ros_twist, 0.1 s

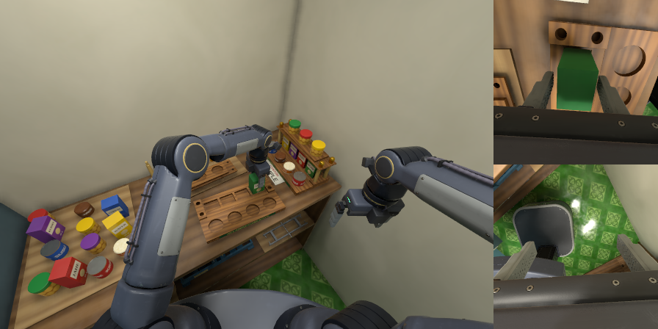R 310 -289 232, 0 0 -100, 0 -100 0, 110. L 576 -36 87, 1 0 -100, -90 -44 0, 59. Base. Head 1 46. Camera 53 0 726, 69 1 -73, 1 -100 0

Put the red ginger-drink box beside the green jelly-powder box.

right_twist: {linear: {x: 0.000, y: 0.000, z: 0.000}, angular: {x: 0.00, y: 0.00, z: 0.00}}
right_gripper: {position: 0.110}
left_twist: {linear: {x: -0.019, y: 0.034, z: 0.192}, angular: {x: 0.00, y: 0.00, z: 0.33}}
left_gripper: {position: 0.062}
cmd_vel: {linear: {x: 0.000, y: 0.000}, angular: {z: 0.00}}
head: {pan: 0.00, tilt: 0.00}
